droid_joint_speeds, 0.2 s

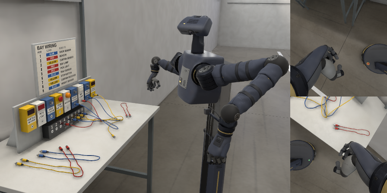R joints -54 39 74 118 74 -104 8, 146 -538 209, -42 34 -84, 77 -36 -53, 10, tips 17 29 106, 17 65 108, 6 43 74, -10 40 66, -21 39 60. L joints 60 132 -92 116 106 -53 7, 146 544 210, -42 -35 -84, -76 -36 53, 11, tips 17 -29 107, 18 -65 107, 7 -44 74, -10 -41 66, -21 -39 59. Torso joints 831. Base. Camera 678 1539 803, -20 -94 -29, -98 21 2

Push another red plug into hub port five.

[0.01, 0.04, -0.04, -0.02, -0.01, 0.01, 0.03, 0.89, 0.000, 0.000, 0.000, 0.000, 0.000, 0.000, 0.000, 0.000, 0.000, 0.000, 0.000, 0.000, 0.000, 0.000, 0.000, -0.03, -0.07, 0.05, -0.01, -0.02, -0.01, 0.08, 0.89, 0.000, 0.000, 0.000, 0.000, 0.000, 0.000, 0.000, 0.000, 0.000, 0.000, 0.000, 0.000, 0.000, 0.000, 0.000, 0.000, 0.034, 0.000, -0.02]
